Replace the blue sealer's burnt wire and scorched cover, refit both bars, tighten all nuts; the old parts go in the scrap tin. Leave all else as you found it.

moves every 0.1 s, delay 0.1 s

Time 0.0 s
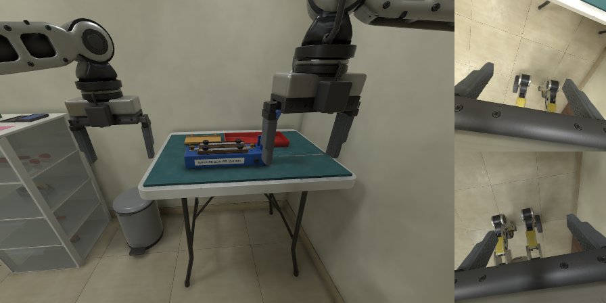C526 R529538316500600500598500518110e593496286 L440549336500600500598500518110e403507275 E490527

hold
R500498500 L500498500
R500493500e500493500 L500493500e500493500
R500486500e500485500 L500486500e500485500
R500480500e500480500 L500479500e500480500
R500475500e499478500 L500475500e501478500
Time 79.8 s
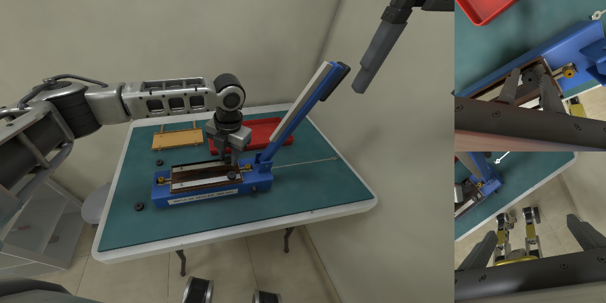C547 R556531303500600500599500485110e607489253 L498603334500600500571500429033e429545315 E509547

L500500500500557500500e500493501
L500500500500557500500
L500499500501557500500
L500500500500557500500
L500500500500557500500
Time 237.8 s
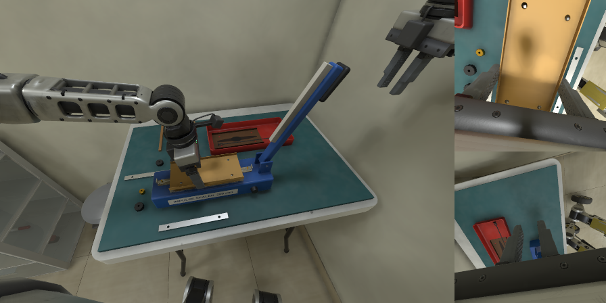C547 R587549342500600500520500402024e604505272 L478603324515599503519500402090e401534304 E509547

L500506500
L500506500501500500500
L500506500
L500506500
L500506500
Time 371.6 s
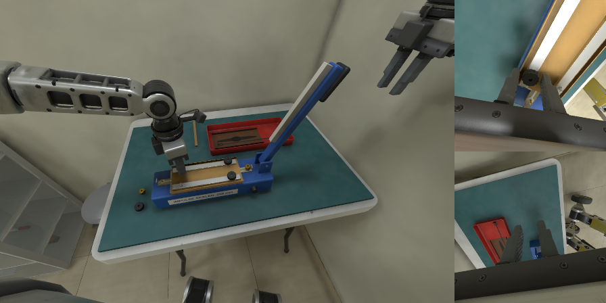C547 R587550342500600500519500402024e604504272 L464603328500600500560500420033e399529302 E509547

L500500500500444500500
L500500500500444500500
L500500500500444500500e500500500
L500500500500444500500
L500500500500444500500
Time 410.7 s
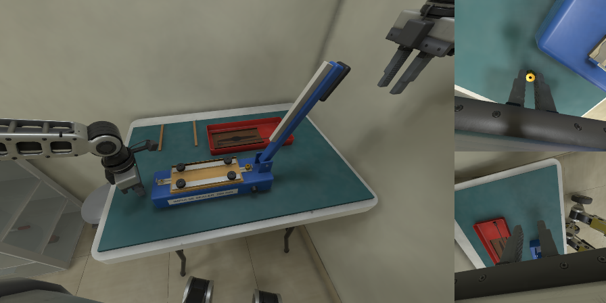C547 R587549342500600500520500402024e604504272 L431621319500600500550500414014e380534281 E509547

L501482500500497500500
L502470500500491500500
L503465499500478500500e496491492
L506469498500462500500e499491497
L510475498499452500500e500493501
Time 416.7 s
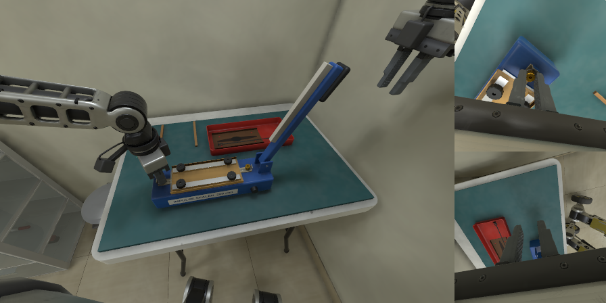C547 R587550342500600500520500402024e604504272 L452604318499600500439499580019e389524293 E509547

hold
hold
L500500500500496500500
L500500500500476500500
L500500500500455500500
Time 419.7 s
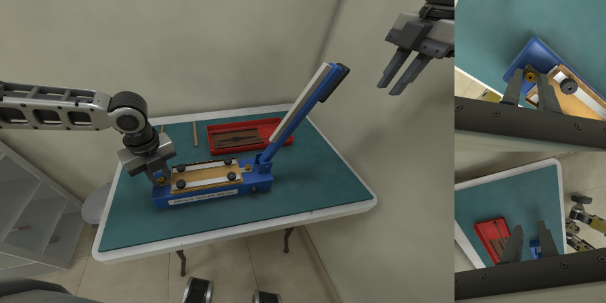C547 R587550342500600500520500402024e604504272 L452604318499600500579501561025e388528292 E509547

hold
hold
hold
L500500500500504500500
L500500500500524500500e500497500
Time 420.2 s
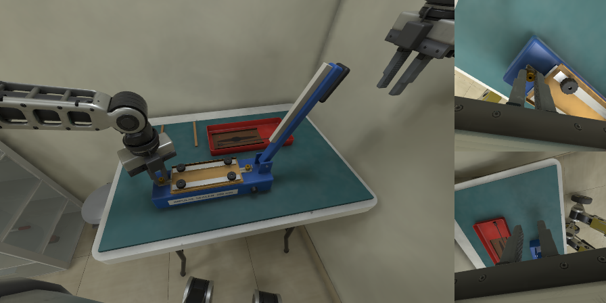C547 R587550342500600500520500402024e604504272 L452604318499600500581501559014e388528292 E509547

L500500500500545500500
L500500500499555500500
L500500500499557501500e502497502
L500500500499557501500
L500500500499557501500
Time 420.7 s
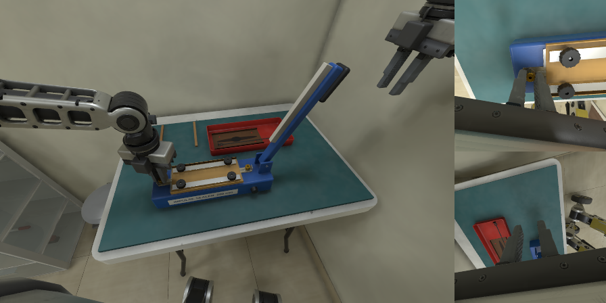C547 R587550342500600500519500402024e604504272 L452604318499600500597501477014e389527293 E509547

L500500500499557500500e502498501
L500500500499557500500
L500500500498557500500
L500500500498557501500e503498503
L500500500499557500500
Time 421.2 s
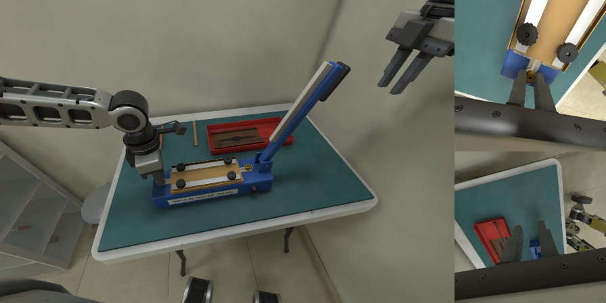C547 R587549342500600500520500402024e604504272 L452604318497600499516500401014e390526293 E509547

L500500500498557500500
L500500500498557500500e502496501
L500500500498557500500
L500500500498557500500
L500500500498557501500
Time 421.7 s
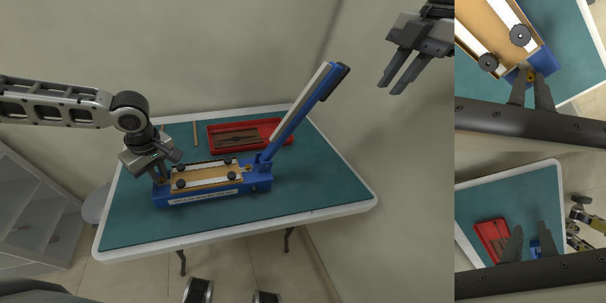C547 R587549342500600500519500402024e604504272 L452604318497600499421497439014e390525293 E509547

L500500500498557501500e502497502
L500500500498557500500
L500500500498557500500
L500500500497557500500e502498502
L500500500497557500500
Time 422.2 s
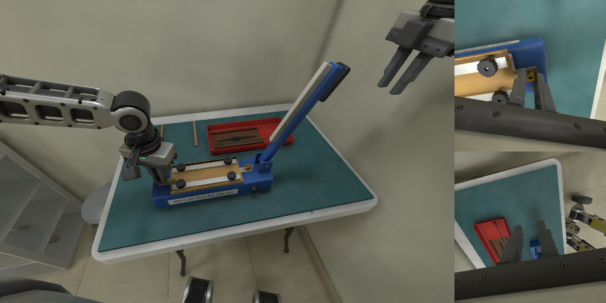C547 R587550342500600500520500402024e604504272 L452604318496600499408497540014e391525294 E509547

L500500500498553500500
L500500500499533500500
L500500500499512500500
hold
hold
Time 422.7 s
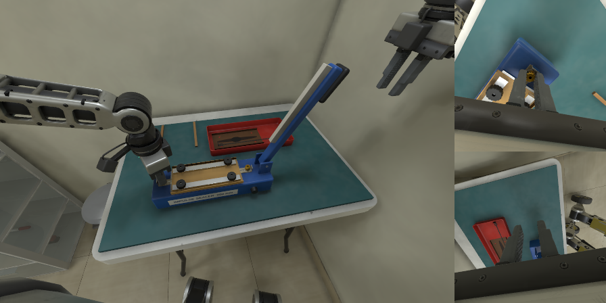C547 R587550342500600500520500402024e604505272 L452604318495600499440498580014e391525294 E509547

L500500500500500500511
hold
hold
hold
L500500500500496500500
L500500500501476500500e501497500
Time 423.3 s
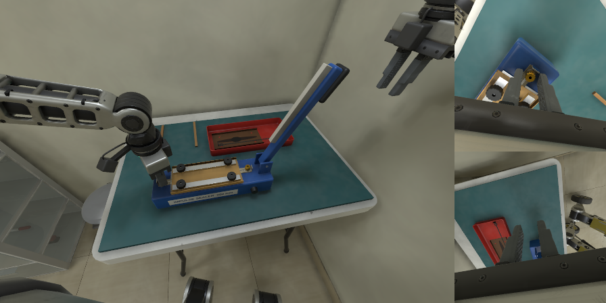C547 R587550342500600500520500402024e604505272 L452604318495600499439498579025e391525294 E509547

L500500500502454500500
L500500500502445500500
L500500500502443501500
L500500500502443501500e501499501
L501500500503443501500
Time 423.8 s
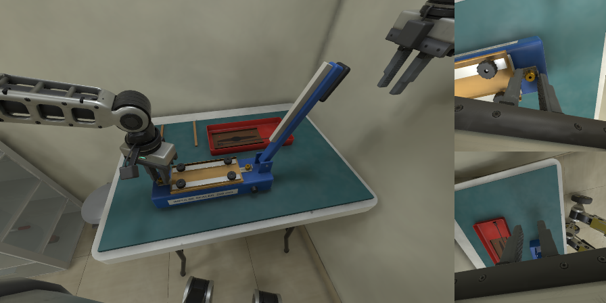C547 R587549342500600500519500402024e604504272 L452604318495600499400495504025e391525294 E509547

L500500500503443501500
L500500499502443500500e499501499
L500500500503443500500
L500500500503443501500
L500500500502443501500e499500500
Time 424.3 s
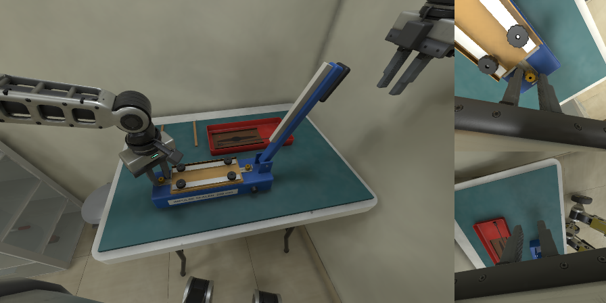C547 R587550342500600500520500402024e604504272 L452604318496600499449497414025e390526294 E509547

L500500500502443500500
L500500500503444500500
L500500500503444501500e499500500
L500500500502443501500
L500500501502443500500
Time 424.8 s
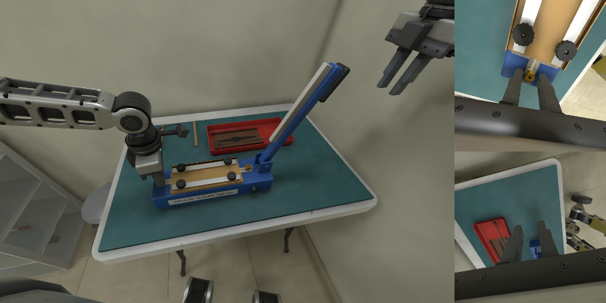C547 R587550342500600500520500402024e604504272 L452604318496600499541501409025e390526294 E509547

L500500500502443500500e499500499
L500500500503443501500
L500500500503443501500
L500500500502443500500e499500499
L500500500502443500500
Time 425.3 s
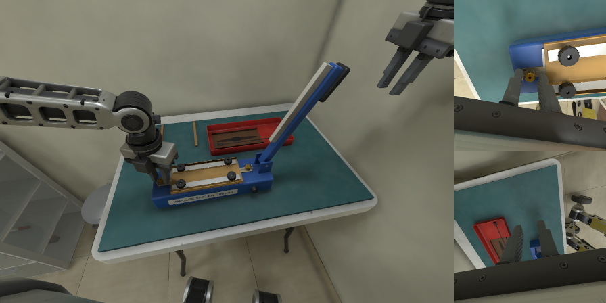C547 R587550342500600500519500402024e604505272 L452604318495600499600505503025e390527294 E509547

L500500500503447501500
L500500499502467500500
L500500500500488500500
L500500500500498500500
hold
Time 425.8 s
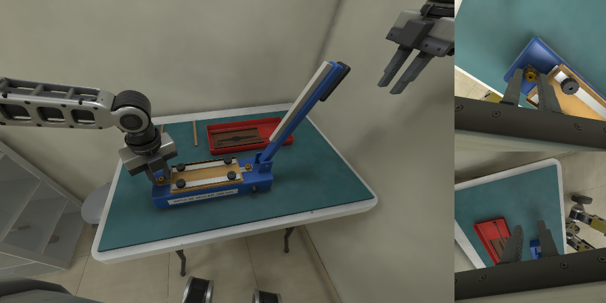C547 R587549342500600500519500402024e604504272 L452603318495600499579504561025e390527294 E509547

hold
L500500500500500500475
hold
hold
hold
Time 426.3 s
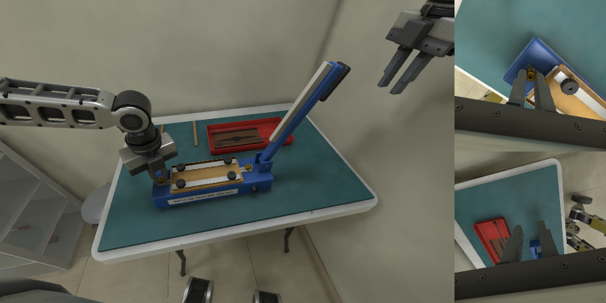C547 R587549342500600500520500402024e604504272 L452603318495600499579504561014e390527294 E509547

L500500500500504500500
L500500500499524500500
L500500500497545500500e500496501
L500500500497555500500
L500500500497556500500
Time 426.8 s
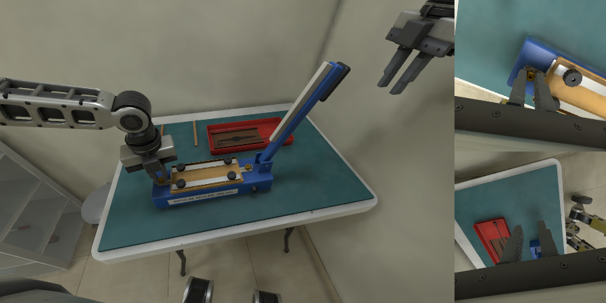C547 R587550342500600500520500402024e604504272 L452604318496600499598504520014e390527294 E509547

L500500500497557500500e502498501
L500500500497557500500
L500500500497557500500
L500500500497557500500e503497502
L500500500497557500500
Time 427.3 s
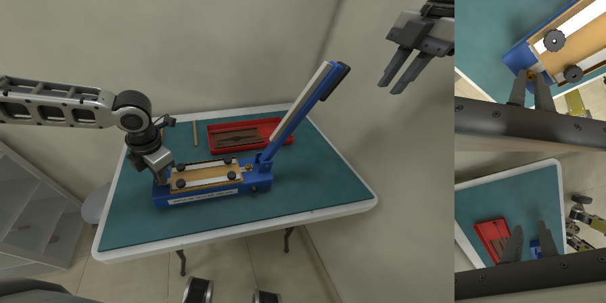C547 R587549342500600500519500402024e604504272 L452604318495600499564503424014e391525294 E509547

L501500500496557500500
L501500500496557500500e502498502
L501500500496557500500
L500500500496557499500
L500500500496557499500e501498500
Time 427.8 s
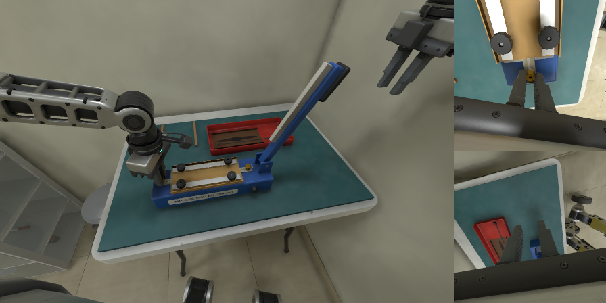C547 R587549342500600500520500402024e604504272 L452604318493600499464497407014e391525295 E509547

L500500500496557500500
L500500500496557500500
L500500500496557500500e503498502
L500500500496557500500
L500500500496557500500
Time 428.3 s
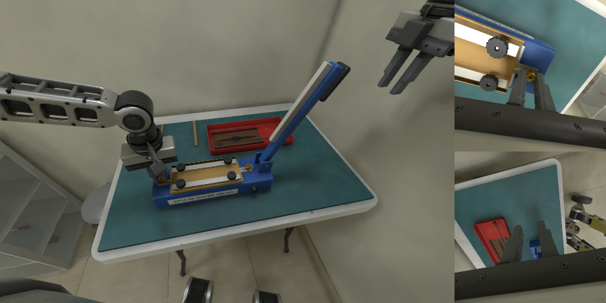C547 R587549342500600500520500402024e604504272 L452604318494600499401493487014e392524295 E509547

L500500500495557500500
L500500500495557500500e503496502
L500500500496553500500
L500500500498533500500
hold
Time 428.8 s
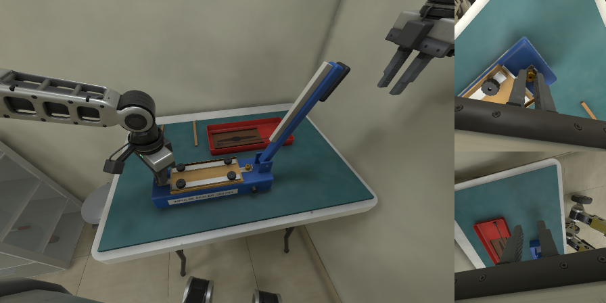C547 R587549342500600500519500402024e604504272 L452604318492600499436496577014e393523296 E509547

hold
hold
L500500500500500500511
hold
hold
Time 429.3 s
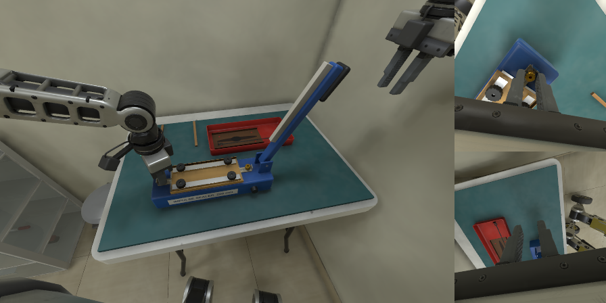C547 R587549342500600500520500402024e604504272 L452604318492600499439496579025e393523296 E509547

hold
L500500500501488500500
L500500500502465500500
L500500500504449500500e500500500
L500500500504445501500
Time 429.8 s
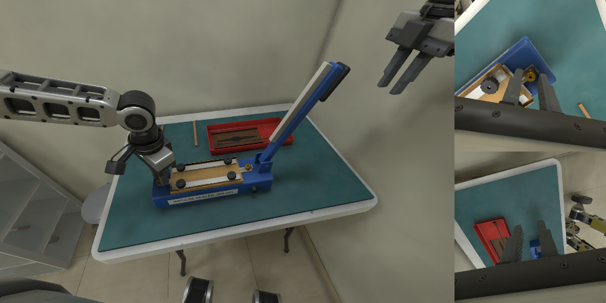C547 R587550342500600500520500402024e604504272 L452604318493600499411494545025e392524296 E509547

L500501500504444501500
L500501500504444501500e500501500
L500500500504444501500
L500499500504444501500
L499500499504444501500e500500500
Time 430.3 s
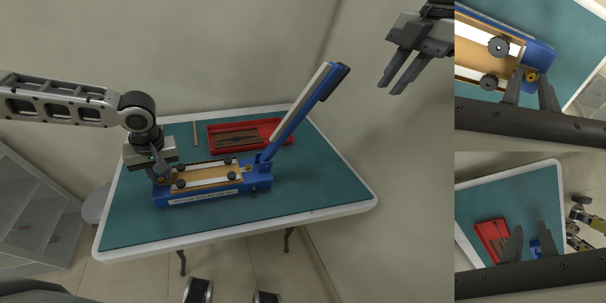C547 R587550342500600500519500402024e604504272 L452604318492600498417493445025e392525296 E509547

L500500500505444501500
L501500500505444501500
L500500500504444501500e500501500
L499500500504444501500
L500500500504444501500
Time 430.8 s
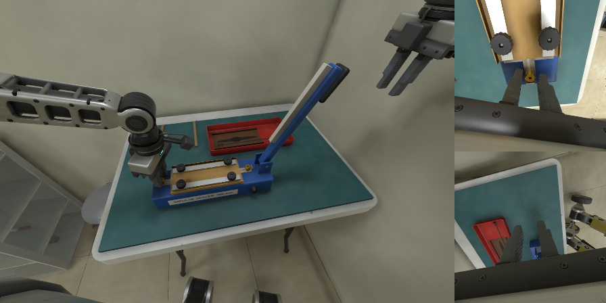C547 R587550342500600500519500402024e604505272 L452604318492600499507499400025e392526296 E509547

L500500500504444500500e501500500
L500500501505444500500
L500500500504444501500
L500500499504443501500
L500500500504443501500e500499500
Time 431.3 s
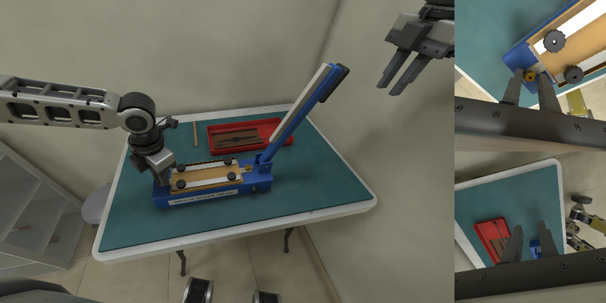C547 R587550342500600500520500402024e604504272 L452604318492600499590506457025e392527295 E509547

L500500500504444501500
L500500500504444501500
L500500500505444501500
L500500500505444501500e500499500
L500500500504444500500
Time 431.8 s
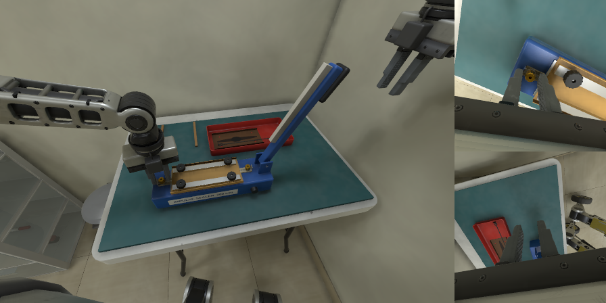C547 R587550342500600500520500402024e604504272 L452604318492600499581507558025e392527296 E509547

L500500500504444500500
L500500500504444501500
L500500500503457501500e502499501
L500500500502479500500
hold
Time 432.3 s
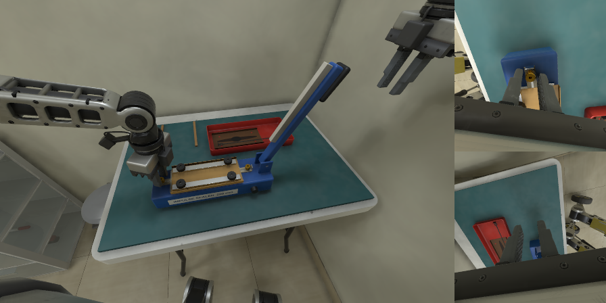C547 R587549342500600500519500402024e604504272 L452604318493600499514502599025e391526295 E509547

hold
hold
L500501500500500500475
hold
hold
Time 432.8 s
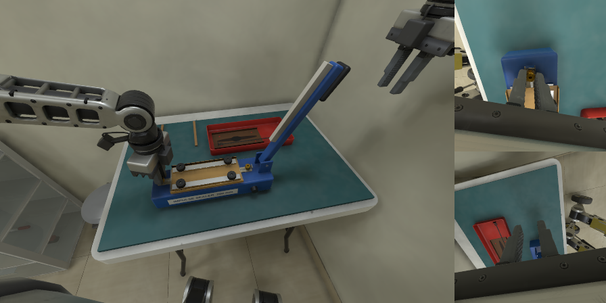C547 R587549342500600500520500402024e604504272 L452604318493600499513502599014e391527295 E509547

hold
L500500500499513500500
L500500500497535500500
L500501500495550500500
L500501500495555500500e502497502
L500500500495556500500
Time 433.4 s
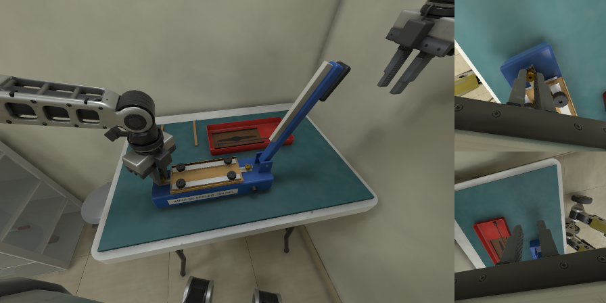C547 R587549342500600500520500402024e604504272 L452604318492600499563506578014e392526295 E509547

L500500500495556500500
L500500500495555500500e503498502
L500500500495555500500
L500500500495556500500
L500501500495556500500e503498502
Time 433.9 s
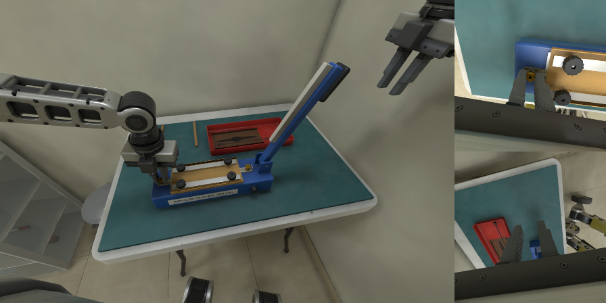C547 R587550342500600500519500402024e604504272 L452604318492600499598508484014e392526296 E509547

L500501500495556500500
L500500500495556500500
L500500500494556500500e502498502
L500501500494556499500
L500501500494555499500
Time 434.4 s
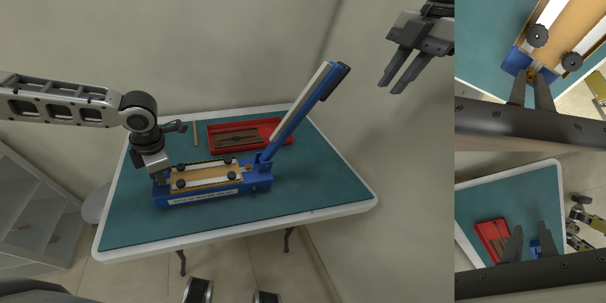C547 R587549342500600500520500402024e604504272 L452604318490600498535502406014e393525296 E509547

L500501500494555499500e501497501
L500500500494556499500
L500500500494556499500
L500500500494555499500e502498501
L500500500494556500500
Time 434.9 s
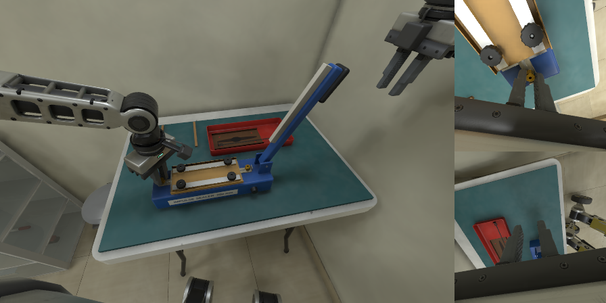C547 R587550342500600500520500402024e604505272 L452605318490600498437493423014e393525297 E509547

L500500500494556500500
L500500500494556499500
L500500500495544499500e500497500
L500501500498522500500
hold
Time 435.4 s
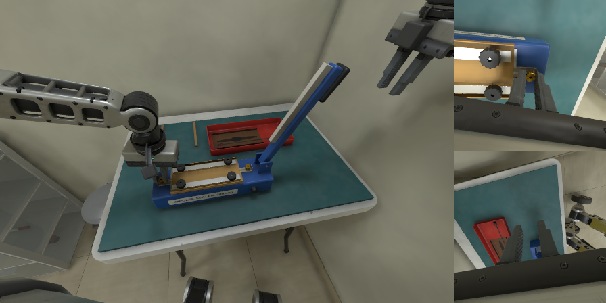C547 R587550342500600500520500402024e604504272 L452604318490599498401490502015e394524297 E509547

L500501500500501500500
hold
hold
L500501500498514500500
L500501500497525500500
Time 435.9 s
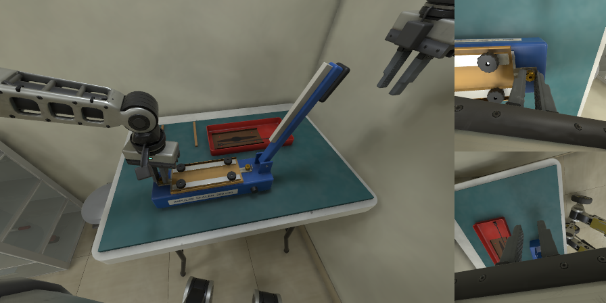C547 R587550342500600500520500402024e604504272 L452604318490599498401490507014e394524297 E509547

L500501500498518500500
hold
L500501500500502500500
hold
hold
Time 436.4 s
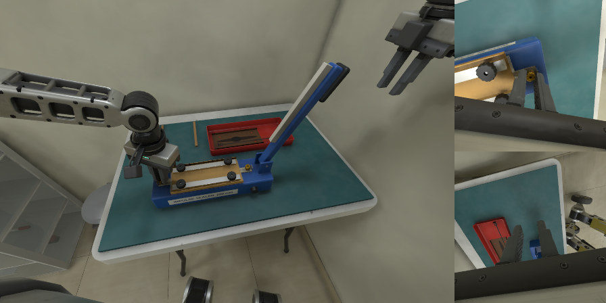C547 R587550342500600500520500402024e604504272 L452604318490599498405491529014e394524297 E509547

L500501500500500500511
hold
hold
hold
L500498500
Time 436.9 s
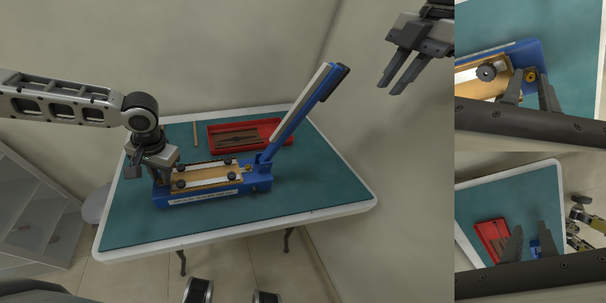C547 R587550342500600500520500402024e604504272 L452604318490599498405491529025e394524297 E509547

L500492500
L500486500
L500490500
hold
hold
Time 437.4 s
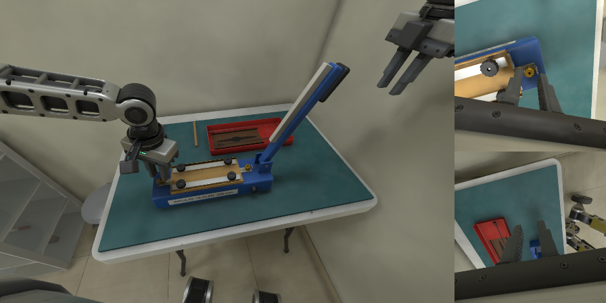C547 R587550342500600500520500402024e604504272 L452600318490599498405491529025e393523296 E509547

L494484499500500500535
L487469497500500499500
L474464494501500496500
L462467493501500494500
L460471493501500494500
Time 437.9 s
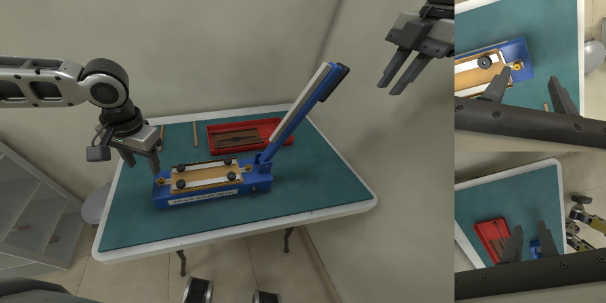C547 R587550342500600500520500402024e604504272 L441586316496600499404496529060e381523281 E509547

L465475493501500496500
L473481494500500498500
L481487496
L490493499
hold
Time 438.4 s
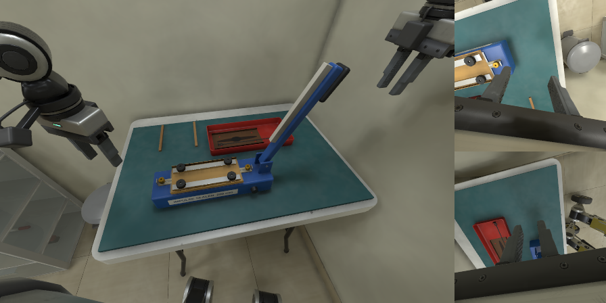C547 R587550342500600500520500402024e604504272 L428577314500600500404500529060e373528267 E509547

hold
hold
hold
hold
hold
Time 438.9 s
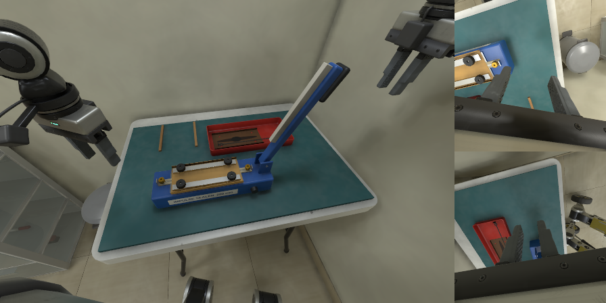C547 R587550342500600500520500402024e604504272 L428577314500600500404500529060e373528267 E509547

hold
hold
hold
hold
hold
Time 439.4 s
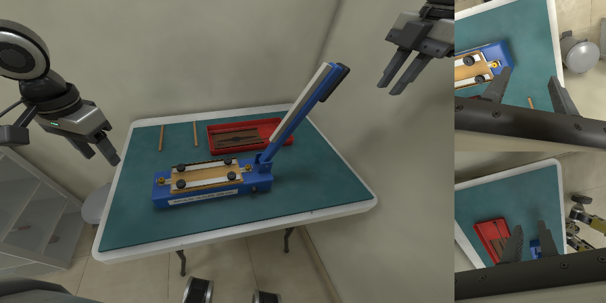C547 R587550342500600500520500402024e604504272 L428577314500600500404500529060e373528267 E509547

done
